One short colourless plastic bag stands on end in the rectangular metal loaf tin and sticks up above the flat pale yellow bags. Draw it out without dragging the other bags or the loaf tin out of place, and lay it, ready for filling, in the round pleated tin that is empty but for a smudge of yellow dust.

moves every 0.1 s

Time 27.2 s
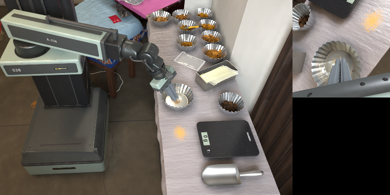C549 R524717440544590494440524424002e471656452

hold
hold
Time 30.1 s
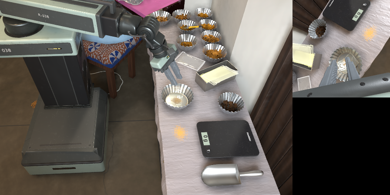C549 R524689440544590494440524424024e471629452

hold
hold
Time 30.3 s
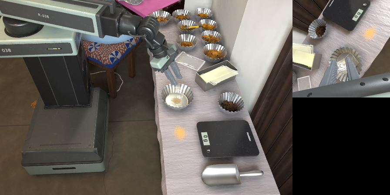C549 R524689440544590494440524424024e471629452

done
